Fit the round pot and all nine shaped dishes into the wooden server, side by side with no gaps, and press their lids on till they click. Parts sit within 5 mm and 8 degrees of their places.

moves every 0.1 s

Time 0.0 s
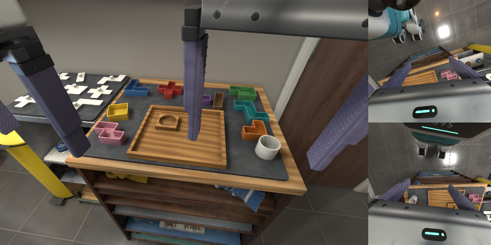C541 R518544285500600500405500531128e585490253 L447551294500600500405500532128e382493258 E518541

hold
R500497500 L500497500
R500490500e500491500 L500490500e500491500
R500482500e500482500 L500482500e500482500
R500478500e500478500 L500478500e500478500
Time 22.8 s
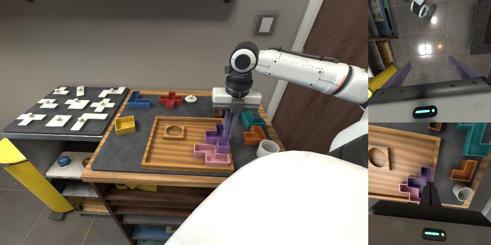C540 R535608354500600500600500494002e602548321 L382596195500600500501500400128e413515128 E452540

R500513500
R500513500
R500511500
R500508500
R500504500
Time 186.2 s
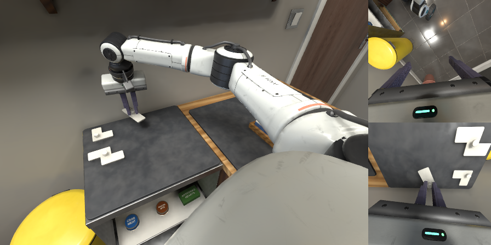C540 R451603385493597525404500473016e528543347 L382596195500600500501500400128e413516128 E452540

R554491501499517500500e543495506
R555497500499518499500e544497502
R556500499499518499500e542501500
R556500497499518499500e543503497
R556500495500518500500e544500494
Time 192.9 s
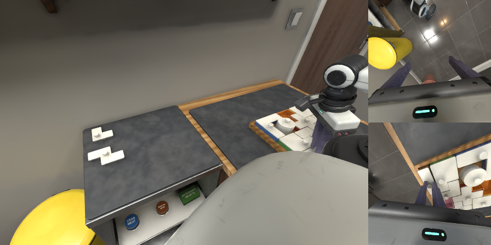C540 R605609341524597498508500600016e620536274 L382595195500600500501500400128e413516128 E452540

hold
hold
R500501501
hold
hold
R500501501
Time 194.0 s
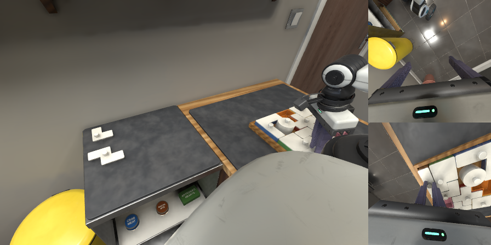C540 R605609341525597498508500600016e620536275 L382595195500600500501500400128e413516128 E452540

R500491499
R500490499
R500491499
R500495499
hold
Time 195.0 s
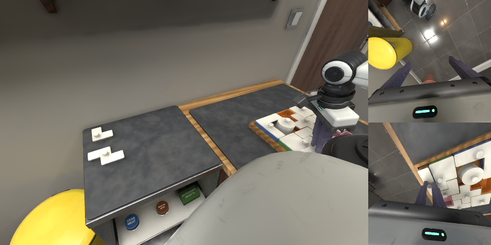C540 R605607341526596498509500600016e620534276 L382595195500600500501500400128e413516128 E452540

R500505500
R500505500
R500505500
R500505500
R500504500
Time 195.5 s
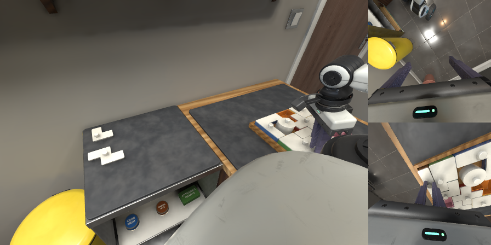C540 R605609341527596498509500600016e620535276 L382595195500600500501500400128e413516128 E452540

hold
hold
R499503501
R499501502
hold
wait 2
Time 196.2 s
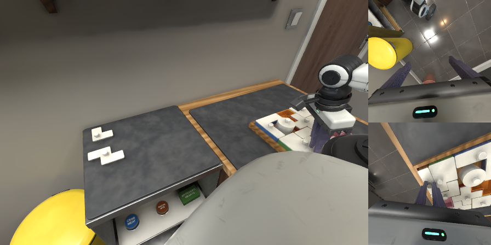C540 R605609342527596497509500600016e620535277 L382595195500600500501500400128e413516128 E452540

R499501500e501506498
R498501500e501505498
hold
hold
hold
R499501499
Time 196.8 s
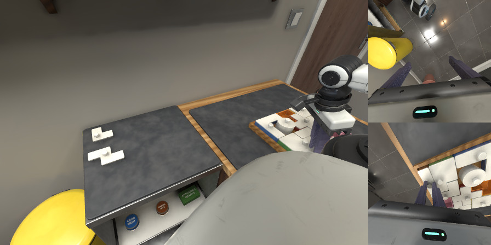C540 R605609341527596498509500600016e620536276 L382595195500600500501500400128e413516128 E452540

R500501498
hold
hold
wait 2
R502501499
hold
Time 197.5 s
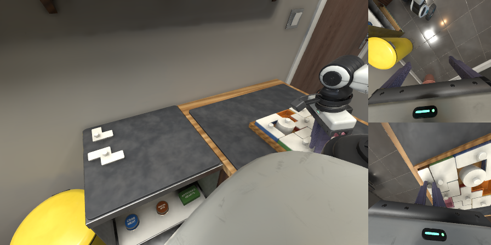C540 R605609341526596498509500600016e620536275 L382595195500600500501500400128e413516128 E452540

hold
R502501500
R502501501
hold
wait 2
R500501501
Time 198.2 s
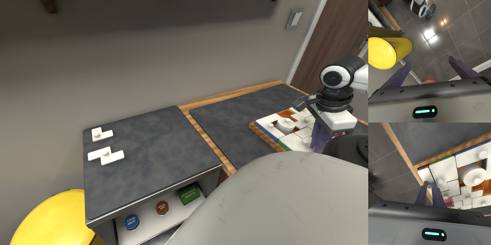C540 R605609341527596498509500600016e620536275 L382595195500600500501500400128e413516128 E452540

hold
R500501501
R500501501
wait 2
R499501501
hold
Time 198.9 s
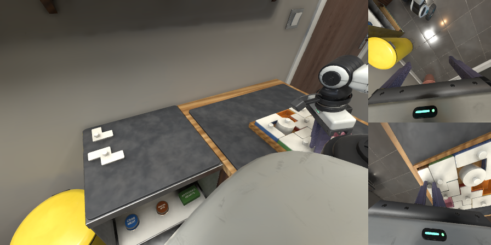C540 R605609342527596498509500600016e620536276 L382595195500600500501500400128e413516128 E452540

R499501501
hold
hold
R499496500
R499491500
R500490499
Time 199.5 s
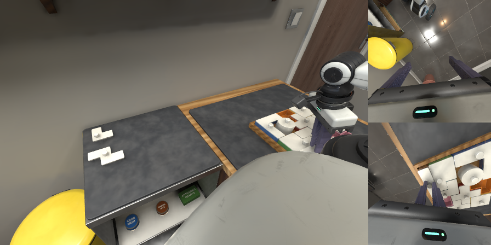C540 R605607342526596498509500600016e620535276 L382595195500600500501500400128e413516128 E452540

R501491498
R501495499
hold
hold
R499489502
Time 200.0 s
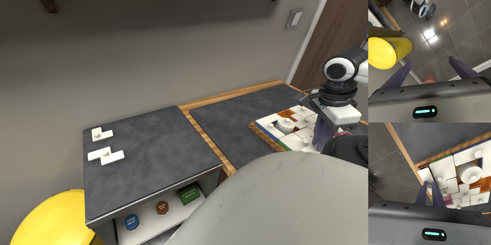C540 R605604341526596498509500600016e620535275 L382595195500600500501500400128e413516128 E452540

R496479508
R487480523
R479485538
R475491545e487492553
R473496547
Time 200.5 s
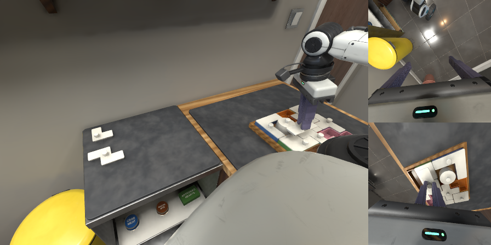C540 R594596361526596497509501600016e614532299 L382595195500600500501500400128e413516128 E452540

R473498547
R474499547
R474501547
R474503547
R475510546
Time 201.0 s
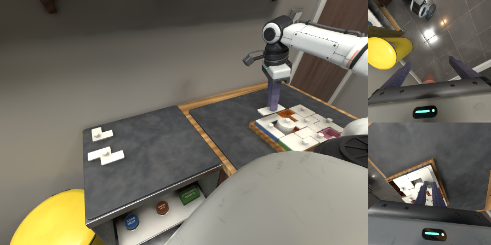C540 R580597385526597496509501600016e603537320 L382595195500600500501500400128e413516128 E452540

R477519543
R481530536
R486536528
R492532517
R497523507
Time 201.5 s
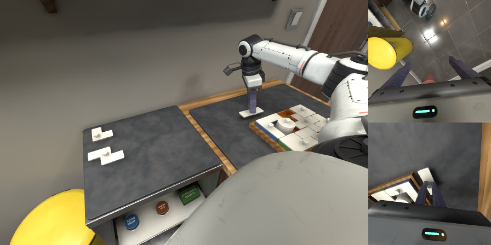C540 R572613399527596497509501600016e588545334 L382595195500600500501500400128e413516128 E452540

R501516502
R501512500
R500509500
R500505500
R500503500
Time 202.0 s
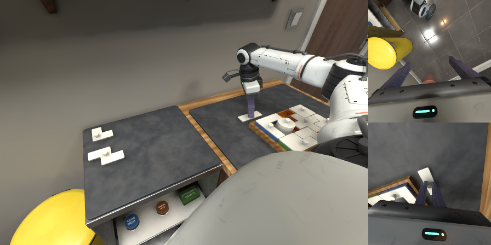C540 R572618400527596498509500600016e588546335 L382595195500600500501500400128e413516128 E452540

hold
hold
R501502500500500500510
hold
hold
hold
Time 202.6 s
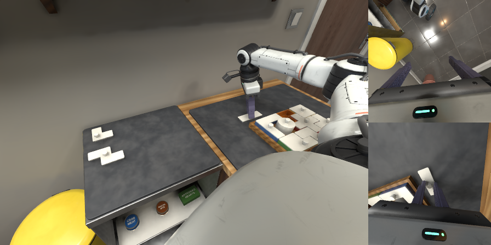C540 R572618400527596498509499600027e588546334 L382595195500600500501500400128e413516128 E452540

hold
hold
R500491500500500500503
R500481500500501501500
R500482500500506504500
R500488500500511506500
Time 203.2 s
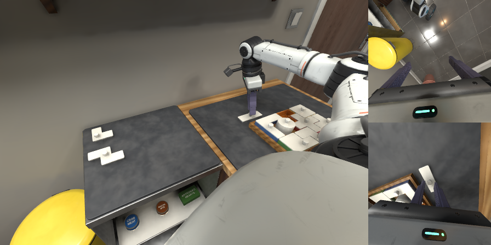C540 R572613400524597497513500599030e589545334 L382595195500600500501500400128e413516128 E452540

R500495500501513507500
R500499501502513507500
R500500500502510505500
R500500500501507504500
hold
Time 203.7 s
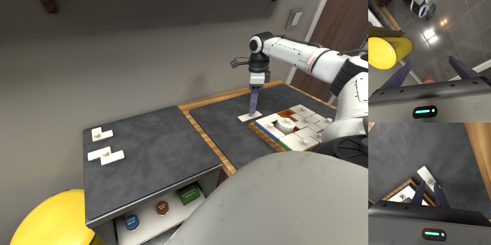C540 R572611400512599496533500594030e591544332 L382595195500600500501500400128e413516128 E452540

hold
hold
R499505500
R499511500500501500500
R499514500
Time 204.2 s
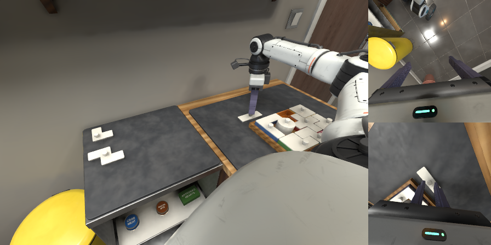C540 R572614400512599495534500594030e591544332 L382595195500600500501500400128e413516128 E452540

R500514500
R500510500
R500506500
hold
hold
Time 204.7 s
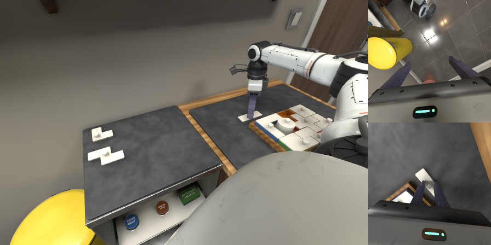C540 R572618400511599495534500594030e590545333 L382595195500600500501500400128e413516128 E452540

R500500500
hold
R500500500500500500471
hold
hold
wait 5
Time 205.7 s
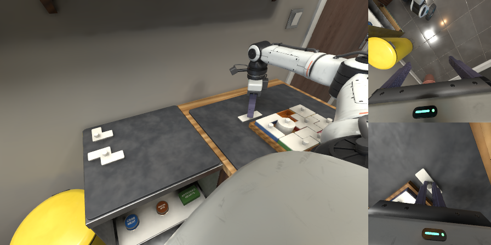C540 R572618400512599495534500594016e590544333 L382595195500600500501500400128e413516128 E452540

R501489499
R502478497
R505467491
R509462483
R515465474
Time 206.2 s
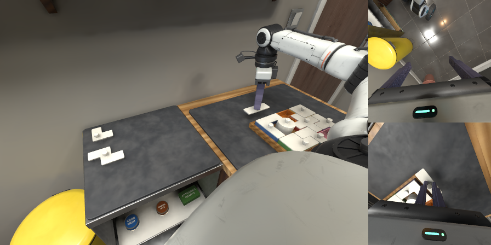C540 R575603394512599496534500594016e595541329 L382595195500600500501500400128e413516128 E452540

R519473467e527487471
R522482462e528488466
R523491459e527487462
R523497457e525488459
R523500457
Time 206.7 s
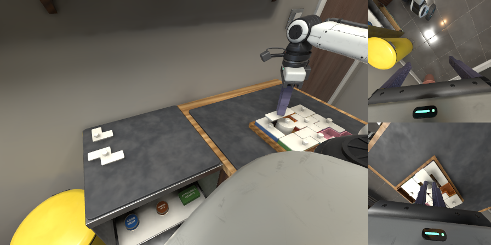C540 R587596372512599496534499594016e610533309 L382596195500600500501500400128e413516128 E452540

R524501457
R524501457
R524502458
R523504459e510498455
R522510461e507502458
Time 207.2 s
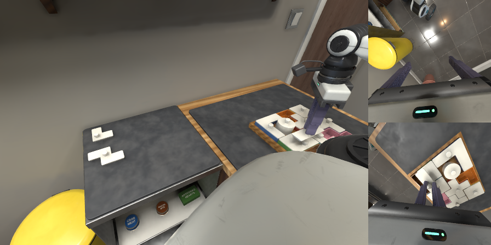C540 R600598349511599496534500594016e618529284 L382595195500600500501500400128e413516128 E452540

R520516465e504502463
R512518479e502503478
R504517493e501504493
R500510499
R500503500
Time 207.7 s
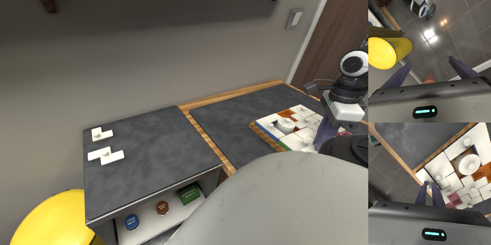C540 R605605341511599495534500594016e620531273 L382595195500600500501500400128e413516128 E452540

R500500500500499500500
hold
hold
R500504500500501500500
R501509499
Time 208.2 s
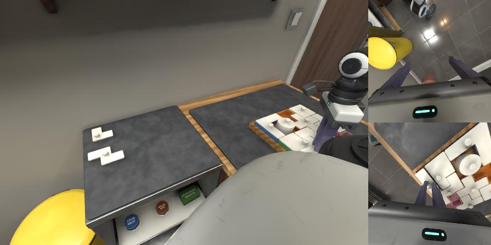C540 R605607341511599495534501594016e620531273 L382595195500600500501500400128e413516128 E452540

R501509499
R500506500
R500505500
R500506500
R500507500
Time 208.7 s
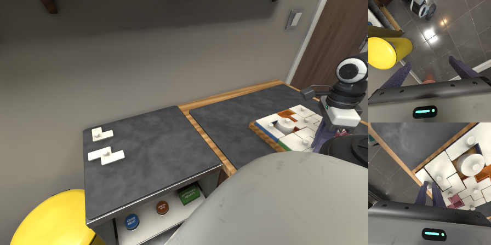C540 R605609341512599495534500594017e620531274 L382596195500600500501500400128e414516128 E452540

hold
R500506500
hold
R500505500
R501503500
R501502501
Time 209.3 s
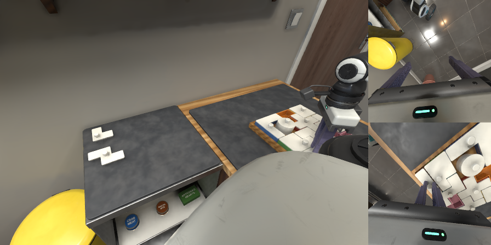C540 R605609341512599495534501594016e620531274 L382596195500600500501500400128e413516128 E452540

R501501501
hold
hold
hold
R499501501
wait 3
R499501500
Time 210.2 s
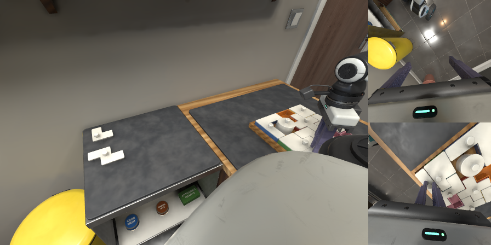C540 R605609342512599495534501594016e620531274 L382595195500600500501500400128e413516128 E452540

R498501499
hold
hold
R500501498
hold
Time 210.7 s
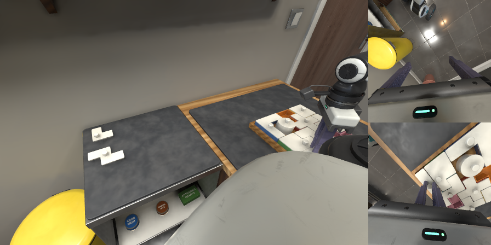C540 R605609341511599496534500594016e620531273 L382595195500600500501500400128e413516128 E452540

hold
hold
R501501498
hold
R501501498
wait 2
R502501499
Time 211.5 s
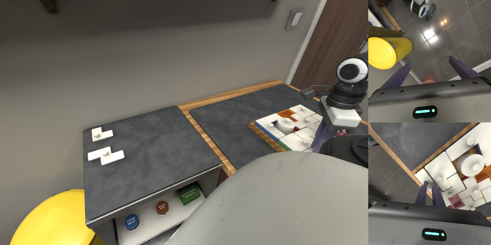C540 R605609341511599496534500594016e620531273 L382595195500600500501500400128e413516128 E452540

R502501500
hold
hold
R501501501
hold
hold
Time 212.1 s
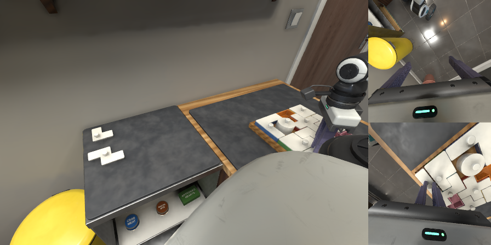C540 R605609341511599495534501594016e620531273 L382595195500600500501500400128e413516128 E452540

R500497501
R500493500
R499491499
R499492499
R500495500
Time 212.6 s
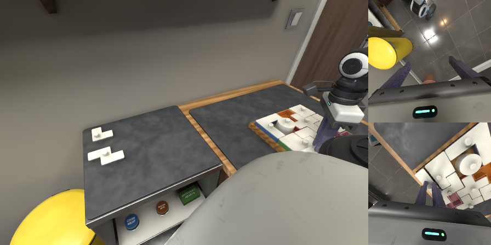C540 R605606341511599496534500594016e619530273 L382595195500600500501500400128e413516128 E452540

hold
hold
hold
R500503500501500502500
R500507500502499503500e501508495
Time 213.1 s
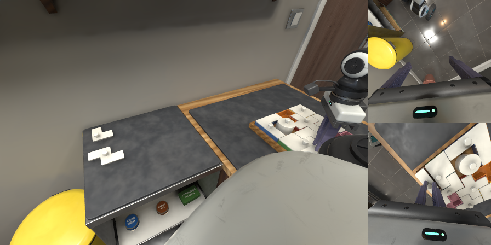C540 R605606341510599496534500594016e620530272 L382595195500600500501500400128e413516128 E452540

R500506500e501507496
R499504500
R499504500
R500505500
R500506500
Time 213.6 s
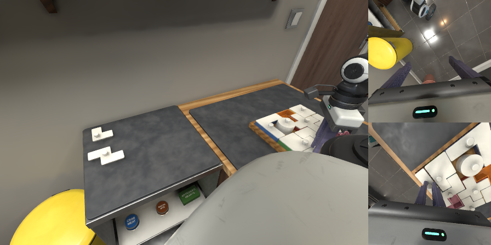C540 R605609341509600497533500594017e620532271 L382595195500600500501500400128e413516128 E452540

R500506500
R500506500
hold
R500506500500500501500
hold
R500505500
R501503500
R502502500
